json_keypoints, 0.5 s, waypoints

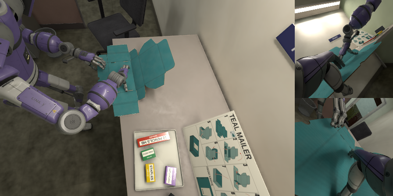R 498 -37 -3, 34 0 -94, 6 100 2, 96, tips 15 -37 105, 21 131 106, 4 130 108, -13 131 104. L 327 68 12, 55 -27 -79, -70 35 -61, 68, tips 15 -5 125, 21 -88 125, 4 -88 125, -12 -89 121. Base. Camera 480 -537 810, 15 40 -91, 98 -16 9
{"right": {"points": [456.8, -36.4, 109.6, 494.9, -94.6, -4.0, 501.3, 21.2, -2.0], "thumb": [14.8, -37.0, 105.3], "index": [20.5, 130.7, 106.2], "middle": [4.0, 130.1, 108.2], "ring": [-12.8, 130.5, 104.0]}, "left": {"points": [260.5, 101.2, 106.2, 295.6, 83.9, -15.4, 357.5, 52.7, 38.6], "thumb": [15.1, -5.1, 124.7], "index": [21.4, -88.2, 125.5], "middle": [4.1, -87.8, 125.3], "ring": [-12.3, -88.6, 121.1]}, "base": [0.0, 0.0, 0.000]}

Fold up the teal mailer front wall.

{"right": {"points": [456.3, -37.1, 101.1, 493.8, -95.3, -12.8, 500.3, 20.5, -10.7], "thumb": [19.1, -33.1, 109.7], "index": [24.0, 125.6, 110.2], "middle": [3.9, 130.1, 108.2]}, "left": {"points": [292.8, 101.8, 152.5, 331.5, 82.6, 34.0, 385.9, 55.2, 81.4], "thumb": [15.2, -5.6, 124.4], "middle": [4.1, -88.2, 125.3], "ring": [-12.2, -88.4, 121.1]}}
